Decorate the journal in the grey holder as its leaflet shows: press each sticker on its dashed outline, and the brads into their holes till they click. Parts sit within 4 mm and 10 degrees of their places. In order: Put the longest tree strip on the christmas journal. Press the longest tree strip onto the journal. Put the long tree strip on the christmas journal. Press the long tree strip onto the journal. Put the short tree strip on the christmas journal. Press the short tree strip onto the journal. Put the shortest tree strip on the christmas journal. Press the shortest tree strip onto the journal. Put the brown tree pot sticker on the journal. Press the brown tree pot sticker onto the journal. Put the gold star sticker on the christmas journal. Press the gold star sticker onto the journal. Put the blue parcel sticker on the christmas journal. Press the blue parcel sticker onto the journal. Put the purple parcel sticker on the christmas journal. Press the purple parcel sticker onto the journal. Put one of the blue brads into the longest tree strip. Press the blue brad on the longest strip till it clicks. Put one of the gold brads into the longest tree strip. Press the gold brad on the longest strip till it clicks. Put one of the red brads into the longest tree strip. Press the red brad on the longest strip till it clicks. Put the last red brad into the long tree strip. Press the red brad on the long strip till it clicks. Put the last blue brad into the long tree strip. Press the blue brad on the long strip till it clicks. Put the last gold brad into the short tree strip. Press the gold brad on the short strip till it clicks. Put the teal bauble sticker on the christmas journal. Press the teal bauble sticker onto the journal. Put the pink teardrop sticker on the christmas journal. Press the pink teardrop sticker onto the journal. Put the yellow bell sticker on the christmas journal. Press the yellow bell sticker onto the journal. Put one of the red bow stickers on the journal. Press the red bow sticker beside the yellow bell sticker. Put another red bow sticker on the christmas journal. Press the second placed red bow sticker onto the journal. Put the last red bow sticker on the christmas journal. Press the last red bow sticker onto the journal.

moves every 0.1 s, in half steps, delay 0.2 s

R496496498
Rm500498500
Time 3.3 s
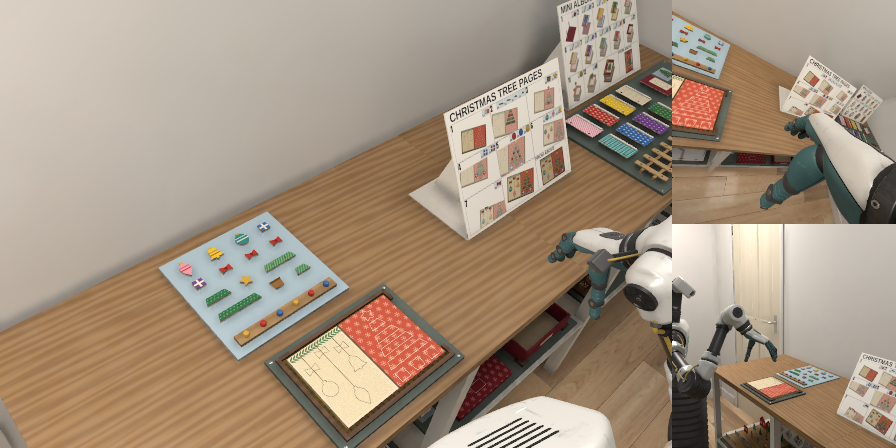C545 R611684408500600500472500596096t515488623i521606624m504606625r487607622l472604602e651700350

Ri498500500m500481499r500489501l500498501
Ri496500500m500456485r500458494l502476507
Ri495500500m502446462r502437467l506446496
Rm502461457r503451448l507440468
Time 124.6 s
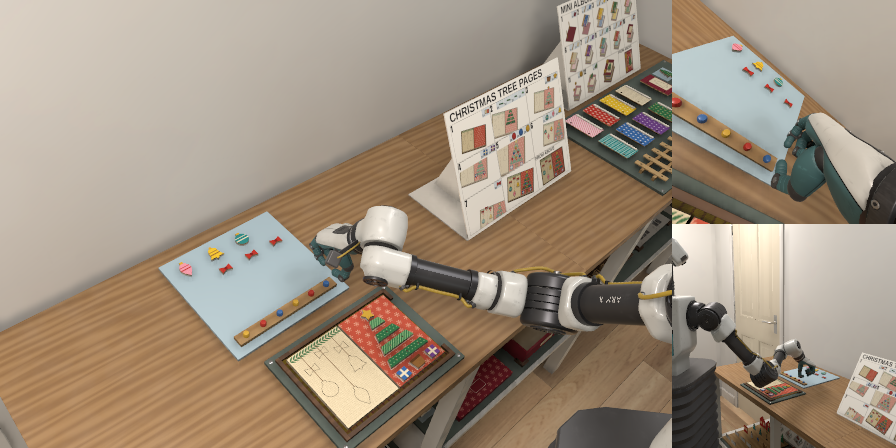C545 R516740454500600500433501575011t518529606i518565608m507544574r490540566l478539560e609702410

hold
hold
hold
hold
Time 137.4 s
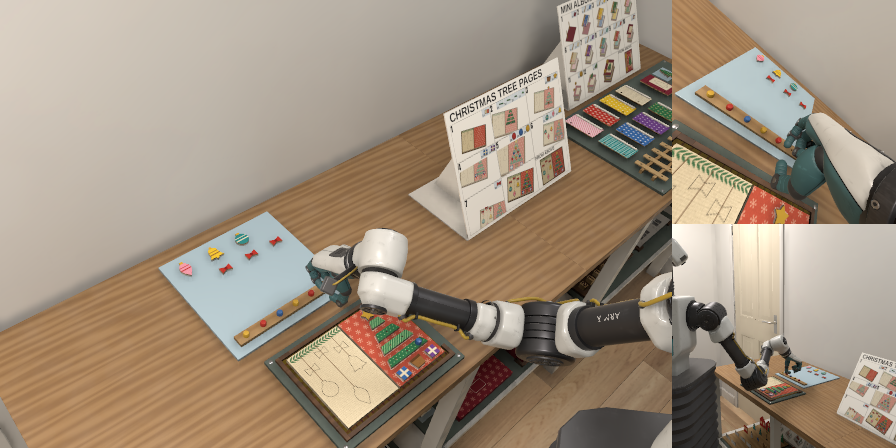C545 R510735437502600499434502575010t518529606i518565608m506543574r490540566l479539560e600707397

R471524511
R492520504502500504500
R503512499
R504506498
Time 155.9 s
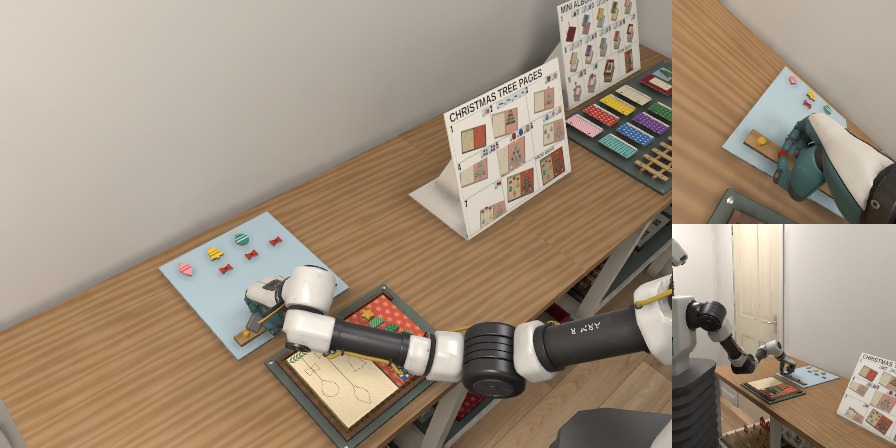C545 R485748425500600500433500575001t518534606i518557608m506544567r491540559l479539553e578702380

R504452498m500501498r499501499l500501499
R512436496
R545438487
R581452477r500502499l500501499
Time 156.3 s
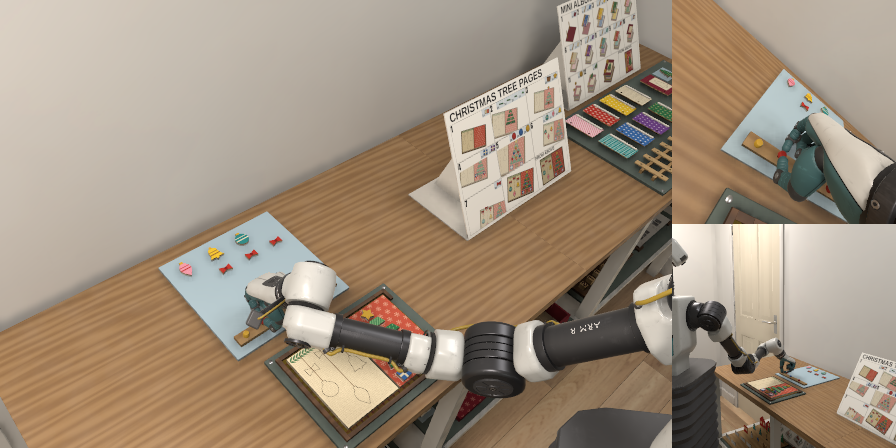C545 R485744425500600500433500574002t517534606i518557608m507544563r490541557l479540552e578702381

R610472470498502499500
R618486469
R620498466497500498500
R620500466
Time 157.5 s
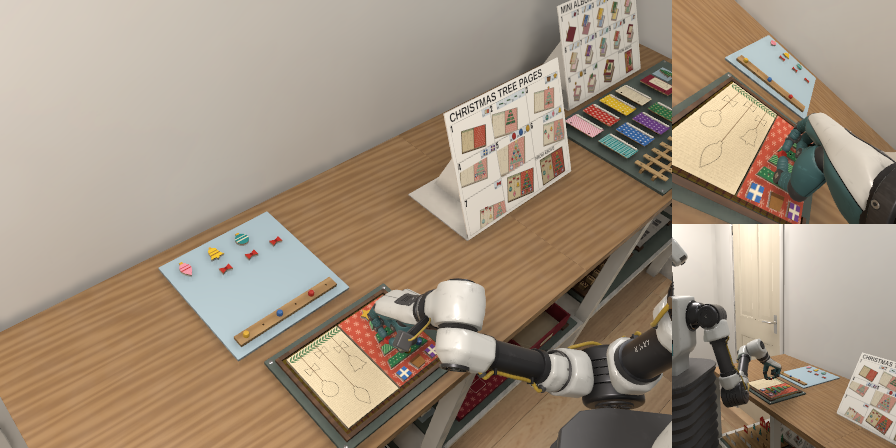C545 R544735410502600498434503575002t517534606i518557608m506545563r490543556l478542550e634717384

R499516497
hold
R498500499
hold
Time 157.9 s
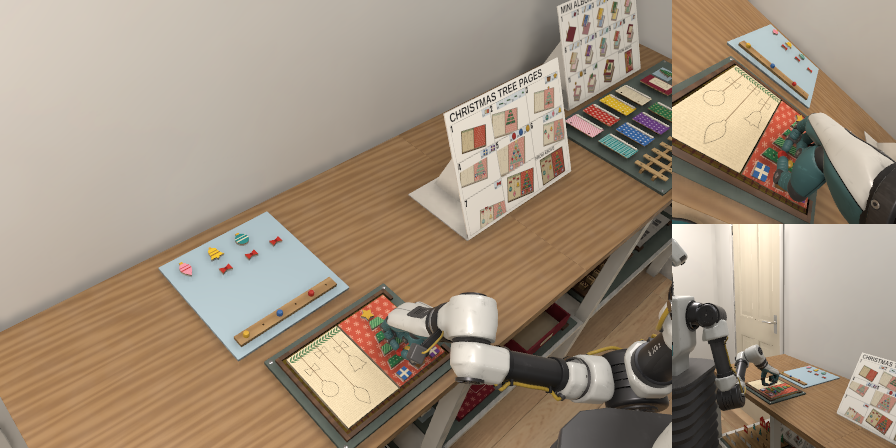C545 R549741408502600497434504575002t517534606i518557608m506545563r490543556l478542550e640716382

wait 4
R497500498
hold
hold
hold
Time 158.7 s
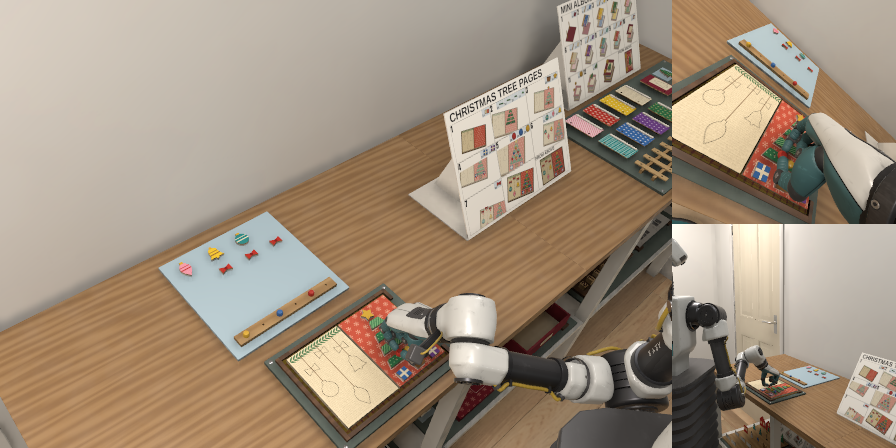C545 R548742408502600497435504575002t517534606i518557608m506545563r490543556l478542550e640716382

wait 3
R498498496
R496502495
R495506494
R496508495
R498506496
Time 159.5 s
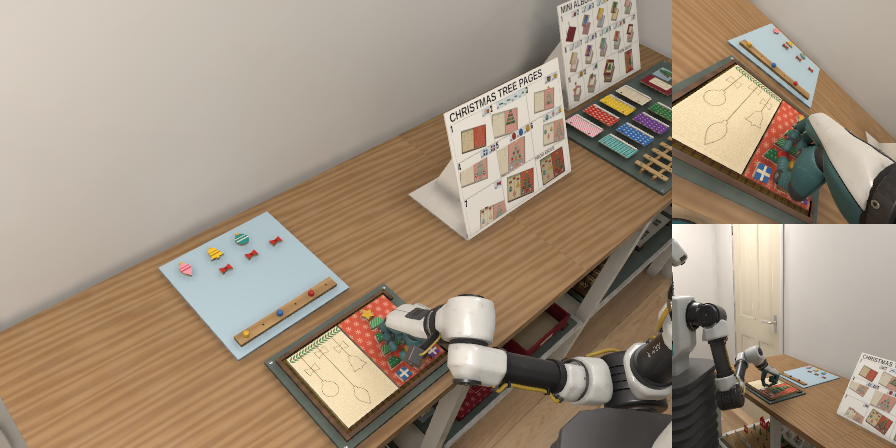C545 R548742408502600497435504575002t517534606i518557608m506545563r490543556l478542550e639717381

R499506497
R501506498
R501506498
R498506499
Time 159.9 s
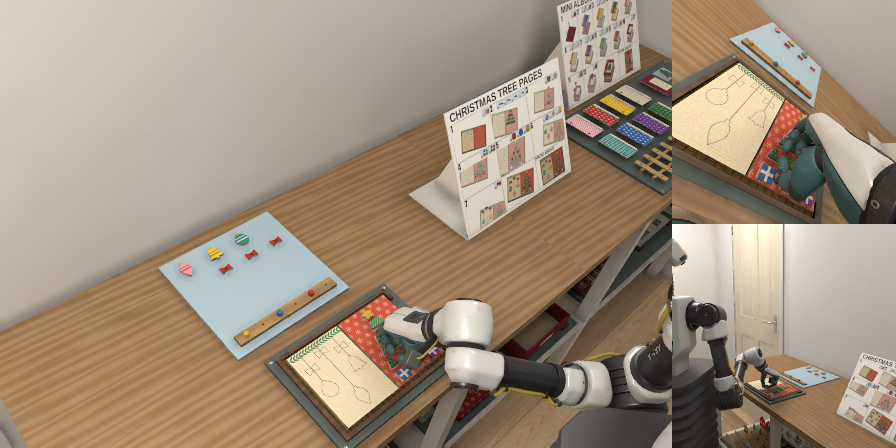C545 R548744408502600497435504575002t517534606i518557608m506545563r490543556l478542550e639717380

R498506499
R499498497
hold
hold
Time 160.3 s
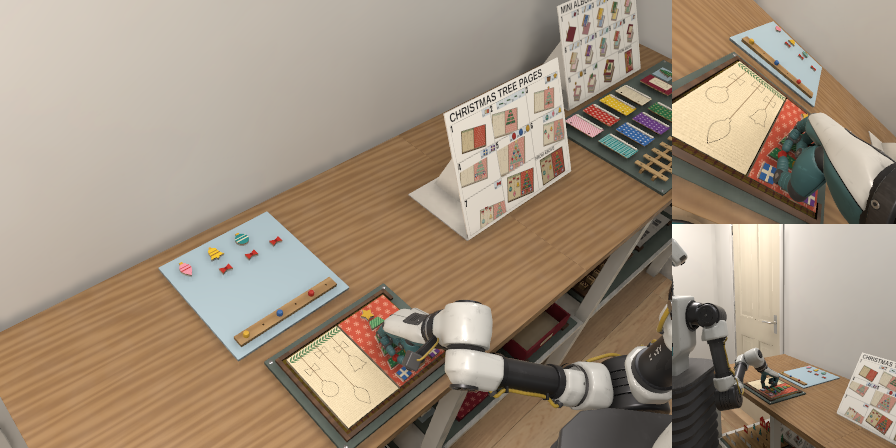C545 R548745408502600497434503575002t517534606i518557608m506545563r490543556l478542550e640717380

hold
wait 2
Rt500503499i501496498
Rt500501500i500499500
Rt500498500i500502500
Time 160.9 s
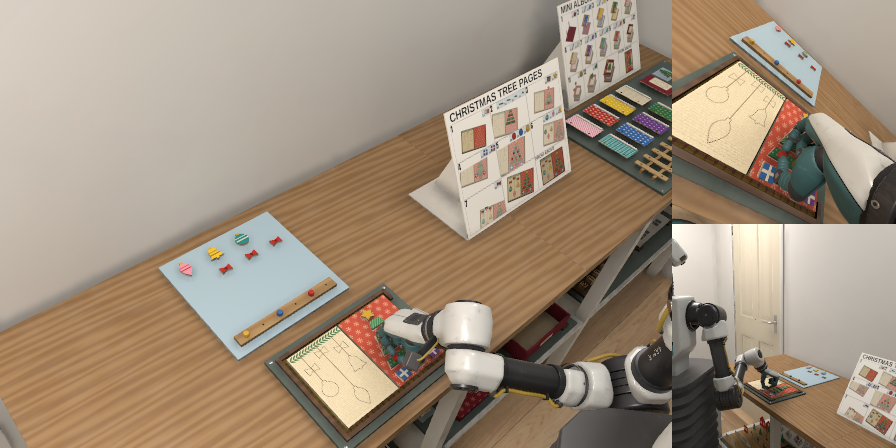C545 R548745408502600497435504575002t517534606i518557608m506545563r490543556l478542550e640717380

R498498499t500496501i499504500
Rt500495500i499505500
Rt500497500i499505500m500500501r500499501l500500501
Rt500500499m500499505r500498504l500498504
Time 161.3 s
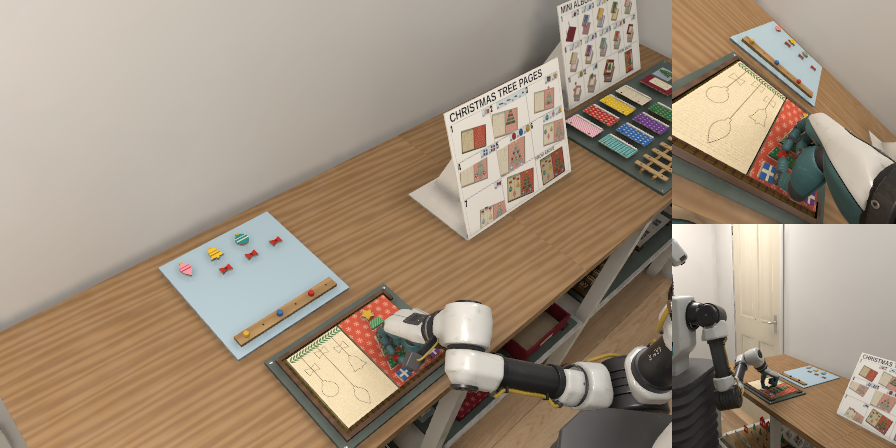C545 R548745408502600497435504575006t517531607i518560608m506545563r490543556l478542550e640717380

Rt500501500m500498507r500499503l501497504
R499494497m500499507r500499506l500499504
R498484499m500500506l501500502
R495480504l500500502
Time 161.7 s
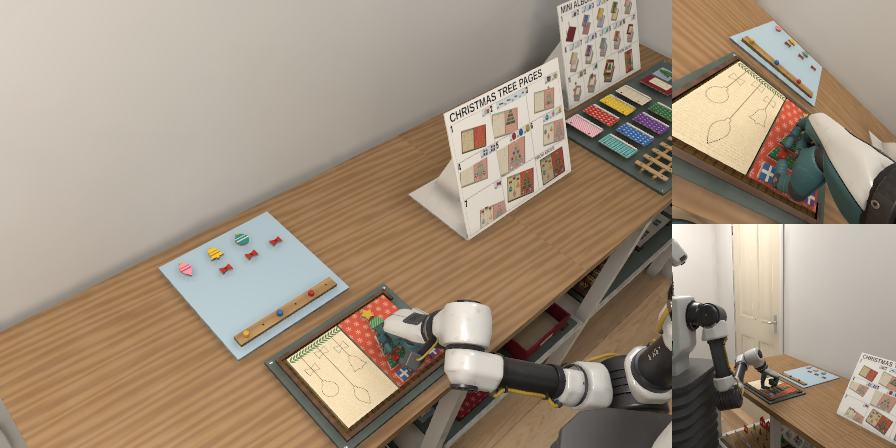C545 R548745408502600497435504575009t517530606i518564608m506543569r490542559l478539554e640717380

R487484513r500500502
R483494515r500500502l500500502
R488502511r500500502
R496508502m500500501l501500502
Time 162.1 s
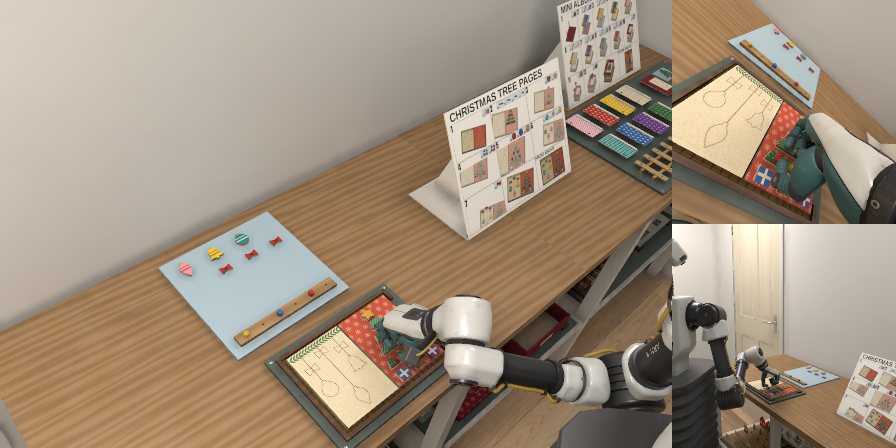C545 R547742409502600497434504575009t517530606i518564608m507543573r490541563l478539557e638717382

R502512497r500499501
R503512495
R504516493l500500501
R503518495
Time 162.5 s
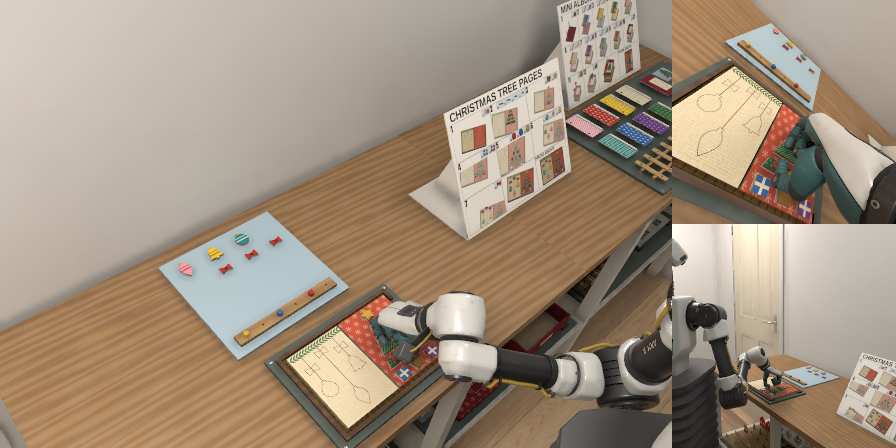C545 R545744410502600497434504575008t517531605i518564608m507543574r490540566l479539559e638716384

hold
Rt501497505
Rt501496505
Rt501496506
